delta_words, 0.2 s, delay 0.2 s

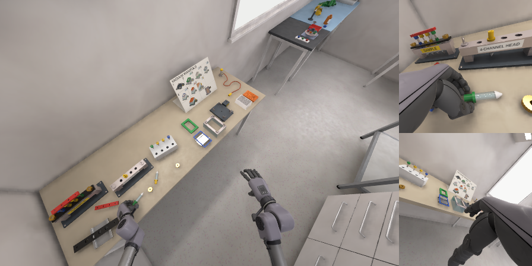R 255 760 101, -9 94 33, -25 -34 91, 96, tips 15 -12 123, 26 105 124, 5 106 125, -16 106 122, -40 102 103. L -416 950 0, 12 95 29, 96 -3 -29, 26, tips 15 -26 124, 22 -67 125, 5 -67 125, -11 -40 66, -27 -37 60. Base. Head 0 62. Camera 968, 0 88 47, 100 0 0

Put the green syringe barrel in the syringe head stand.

R right 0 tipaway 0t500500500 L right 1 down 1 near 1 tipaway 0 close 14t500493500i500509500m500508501r500500500 B500500500
